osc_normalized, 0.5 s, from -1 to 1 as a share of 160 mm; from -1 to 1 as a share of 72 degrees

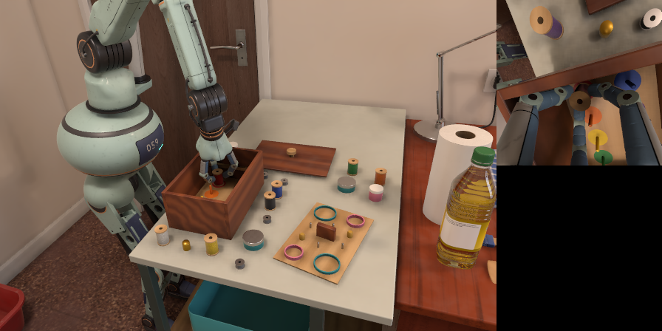R 357 -103 844, -12 24 -96, 66 -70 -26, 26, tips 0 -18 146, 19 12 146, -19 11 146. Base. Camera 794 -931 1426, -33 79 -52, 94 34 -7

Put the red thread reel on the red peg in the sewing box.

[0.003, -0.006, 0.015, 0.000, 0.000, 0.000, 0.55, 0.000, -0.036, 0.001, 0.033, 0.018, 0.007, -0.039, 0.024, 0.006, 0.000, 0.000, 0.000]
